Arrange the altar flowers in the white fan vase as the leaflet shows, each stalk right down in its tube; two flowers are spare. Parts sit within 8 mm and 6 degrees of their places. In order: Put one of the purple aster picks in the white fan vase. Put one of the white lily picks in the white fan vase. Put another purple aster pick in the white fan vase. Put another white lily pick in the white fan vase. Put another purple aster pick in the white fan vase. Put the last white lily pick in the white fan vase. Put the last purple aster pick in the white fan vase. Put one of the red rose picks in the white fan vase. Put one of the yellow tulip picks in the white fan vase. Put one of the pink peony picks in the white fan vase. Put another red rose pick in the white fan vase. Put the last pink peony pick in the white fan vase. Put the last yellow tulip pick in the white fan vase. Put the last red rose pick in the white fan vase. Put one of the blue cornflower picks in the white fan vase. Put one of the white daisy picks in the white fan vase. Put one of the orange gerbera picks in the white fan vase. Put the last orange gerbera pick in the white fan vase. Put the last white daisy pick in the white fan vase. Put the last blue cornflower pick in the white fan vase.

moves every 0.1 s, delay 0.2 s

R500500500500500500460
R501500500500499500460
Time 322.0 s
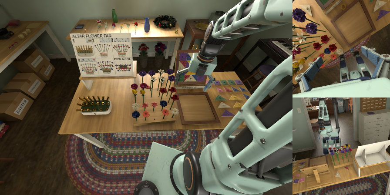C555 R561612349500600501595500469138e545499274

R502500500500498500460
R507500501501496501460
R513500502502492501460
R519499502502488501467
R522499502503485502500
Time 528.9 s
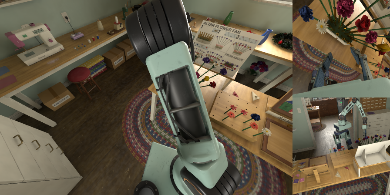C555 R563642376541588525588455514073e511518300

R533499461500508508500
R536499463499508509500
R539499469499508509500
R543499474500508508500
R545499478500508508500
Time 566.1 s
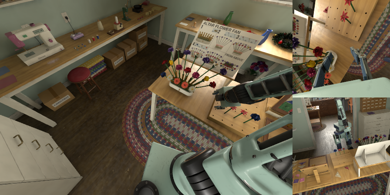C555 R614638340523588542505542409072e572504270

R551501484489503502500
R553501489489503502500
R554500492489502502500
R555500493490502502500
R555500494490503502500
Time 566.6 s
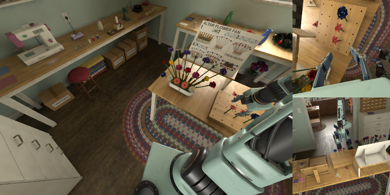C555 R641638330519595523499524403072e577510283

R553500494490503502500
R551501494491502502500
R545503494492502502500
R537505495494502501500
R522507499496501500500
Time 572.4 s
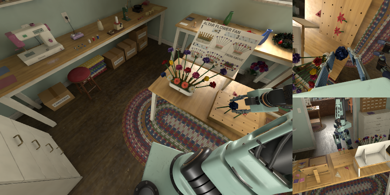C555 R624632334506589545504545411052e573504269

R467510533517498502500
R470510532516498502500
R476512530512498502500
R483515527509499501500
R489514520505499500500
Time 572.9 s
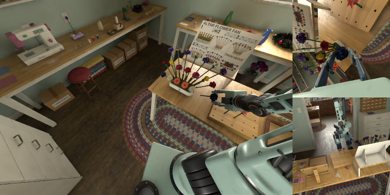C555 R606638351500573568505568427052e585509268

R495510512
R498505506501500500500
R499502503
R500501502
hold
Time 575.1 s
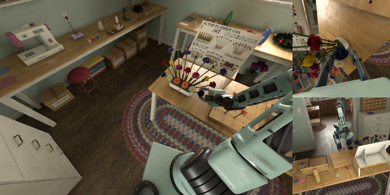C555 R600655368499570571505571430052e594523288

R499503503
hold
hold
R499503504500499500519
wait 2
R500500500
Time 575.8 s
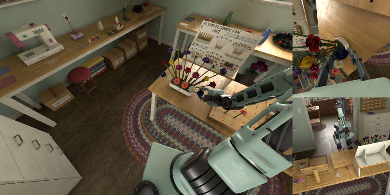C555 R600655369498570572505572431055e594524289

hold
hold
hold
hold
R501498498
R501495495
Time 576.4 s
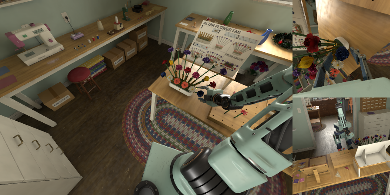C555 R600655369498570572505572430071e594524289

R503487488
R504480480e495483475
R506474473e492478466
R507470470e487476463
R507468469e482475463
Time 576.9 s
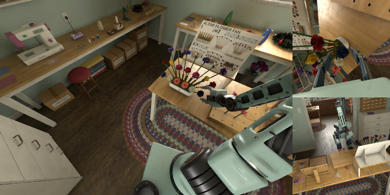C555 R602648362498570572505572430071e591517279

R507469469e477477466
R506473472e476481473
R505478478e479485480
R503486486
R502493493
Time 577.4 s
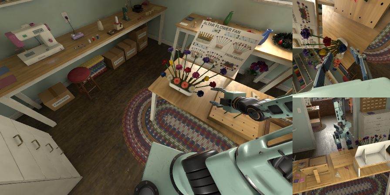C555 R606632346499570572505572430071e579505262

hold
hold
hold
hold
hold
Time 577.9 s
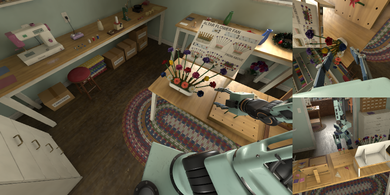C555 R606629343498570572505572430071e578504261

hold
hold
hold
hold
hold
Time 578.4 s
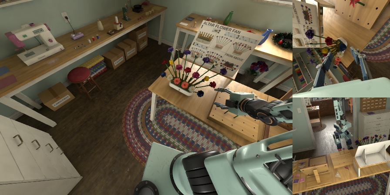C555 R606629343498570572505572430071e578504261

done
